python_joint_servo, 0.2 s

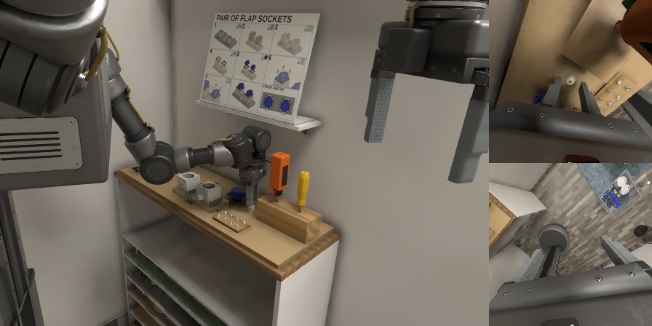R joints -28 136 36 114 -71 35 145, 441 -396 467, 0 0 -100, 0 -100 0, 110. L joints 22 7 -12 85 34 -109 -67, 537 290 59, 0 0 -100, -68 -74 0, 35. Torso joints 917. Base. Camera 163 -661 570, 32 88 -35, 95 -32 5
right.servo_j([-0.481, 2.367, 0.632, 1.992, -1.241, 0.614, 2.536])
right.gripper.move(0.110)
left.servo_j([0.392, 0.121, -0.201, 1.489, 0.598, -1.910, -1.172])
left.gripper.move(0.035)
torso.move(0.917)
base.move(0.000, 0.000, 0.000)

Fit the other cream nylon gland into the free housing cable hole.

left.servo_j([0.388, 0.115, -0.194, 1.477, 0.596, -1.893, -1.179])
